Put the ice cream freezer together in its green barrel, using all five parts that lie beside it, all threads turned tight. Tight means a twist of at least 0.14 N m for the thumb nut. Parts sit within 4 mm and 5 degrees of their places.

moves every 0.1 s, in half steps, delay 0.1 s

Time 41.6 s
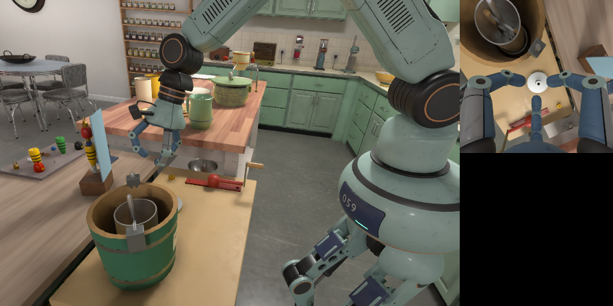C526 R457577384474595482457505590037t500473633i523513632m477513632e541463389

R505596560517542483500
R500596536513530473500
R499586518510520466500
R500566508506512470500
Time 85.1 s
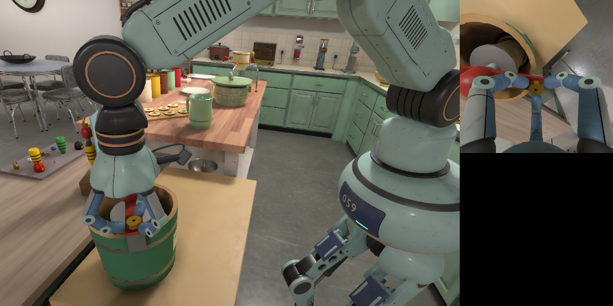C526 R463578329500600500511500401028t500478632i519511632m481511633e535477359

R500500500500380500500
R500500500502384500500
R500500500502382500500
R500500500500380498500
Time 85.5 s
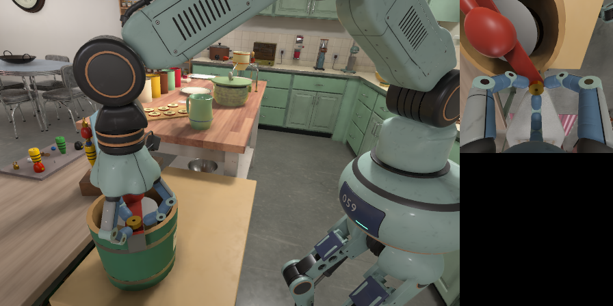C526 R463578329499600500583501445028t500478632i519511632m481511633e535477359

R500500500500388498500
R500500500500432500500
R500500500500476500500
R500500500500496500500
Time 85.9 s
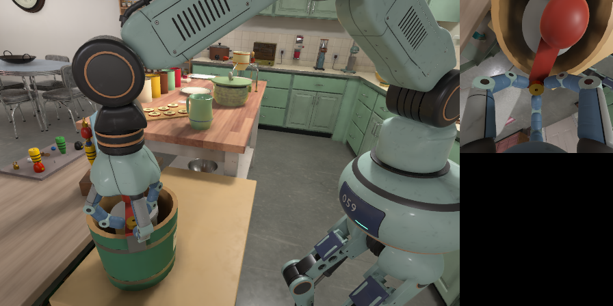C526 R463578329499600500599500516028t500478632i519511632m481511633e535477359

hold
R500500500500508500500t500505500i496498500m504498500
R502500500500550500500
R500500502500596502500t500504500i496498500m504497500
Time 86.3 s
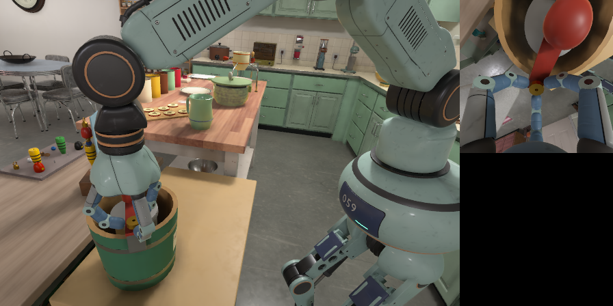C526 R463578329500600500599500516026t500479632i518511632m481511633e535477359

R500500502500618502500t500499500i496497500m504497500
R502500500500622500500t500499500i500499500m501500500
R502500500500622500500t500504497i495497496m506497495
R500502502500618502500t500509495i489495492m511494491
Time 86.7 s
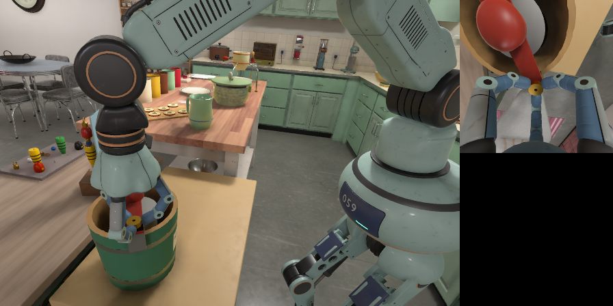C526 R464578329499600500580501441021t500481633i515509633m484509633e535476359

R500500502498622502500t500511493i486493489m514491488
R502498502498620502500i487492491m513491490
R502498502500618500500t500509495i489492492
R502498500500620500500
